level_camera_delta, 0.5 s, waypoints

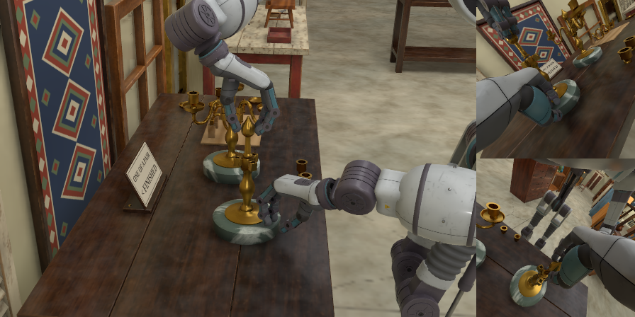R 26 478 1191, 0 100 -1, 100 0 5, 28, tips 21 34 153, 30 83 154, 6 82 155. L 99 693 1137, -32 92 23, 74 39 -55, 14, tips 21 -41 153, 30 -75 155, 6 -76 154. Camera 741, 0 43 90, 100 -1 0

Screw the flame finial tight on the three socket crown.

R499501501501499500499t500500500i500500500 L500511500499500497499t500500500i500500500m500501501
